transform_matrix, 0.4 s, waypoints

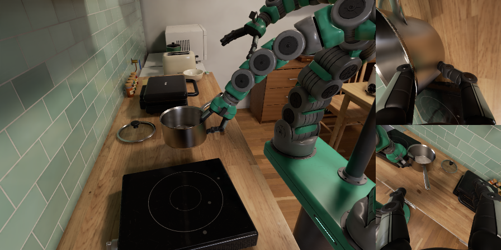R 252 -429 1249, 78 22 -59, 46 -85 28, 126, tips 0 -75 146, 12 74 147, -12 74 147. L 437 -193 1019, 48 -20 -86, -79 33 -52, 0, tips 0 5 143, 12 -11 146, -12 -10 146. Camera 597 489 1470, -11 -85 -52, -99 16 -5
right matrix: 0.437 0.456 0.775 0.252 0.485 -0.845 0.224 -0.429 0.757 0.278 -0.591 1.249; gripper: 0.126; thumb: 0.000 -0.075 0.146; index: 0.012 0.074 0.147; middle: -0.012 0.074 0.147
left matrix: -0.381 -0.793 0.476 0.437 -0.925 0.326 -0.198 -0.193 0.002 -0.516 -0.857 1.019; gripper: 0.000; thumb: 0.000 0.005 0.143; index: 0.012 -0.011 0.146; middle: -0.012 -0.010 0.146

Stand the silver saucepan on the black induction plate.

left matrix: -0.455 -0.760 0.463 0.452 -0.890 0.382 -0.248 -0.115 0.011 -0.525 -0.851 1.054; thumb: 0.000 -0.019 0.128; index: 0.012 0.013 0.133; middle: -0.012 0.013 0.134
